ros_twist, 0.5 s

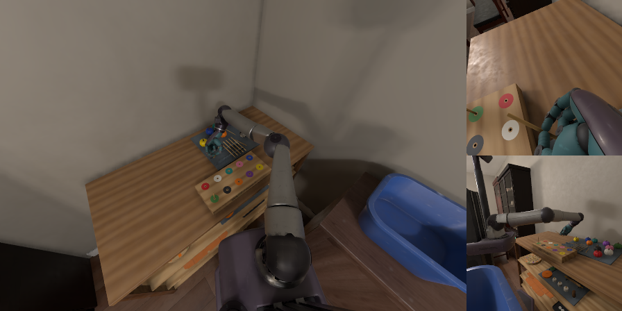R 554 158 112, -71 -20 -67, 5 94 -33, 0, tips 18 39 105, 19 54 107, 6 45 65, -10 41 58, -22 41 53. Base. Head -8 50. Camera 20 143 760, 63 -9 -77, -14 -99 0

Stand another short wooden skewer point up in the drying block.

twist: {linear: {x: -0.084, y: 0.028, z: 0.048}, angular: {x: -0.68, y: 0.64, z: -0.69}}
gripper: {position: 0.000}
thumb: {thumb_x: 0.000, thumb_y: 0.000, thumb_z: 0.000}
index: {index_x: 0.000, index_y: 0.000, index_z: 0.000}
middle: {middle_x: 0.000, middle_y: 0.000, middle_z: 0.000}
ring: {ring_x: 0.000, ring_y: 0.000, ring_z: 0.000}
little: {little_x: 0.000, little_y: 0.000, little_z: 0.000}
cmd_vel: {linear: {x: 0.000, y: 0.000}, angular: {z: 0.000}}
head: {pan: 0.00, tilt: 0.00}
